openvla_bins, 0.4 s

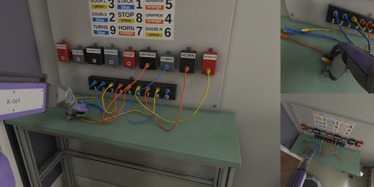R -323 114 1109, -32 76 56, 58 -30 75, 6, tips 18 30 104, 19 65 104, 6 36 87, -9 31 78, -18 32 70. Base. Camera 1367, -1 -91 -42

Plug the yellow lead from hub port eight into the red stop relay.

128 123 124 128 128 128 18 128 128 128 127 129 129 128 128 128 128 128 128 128 128 128 128 128 128
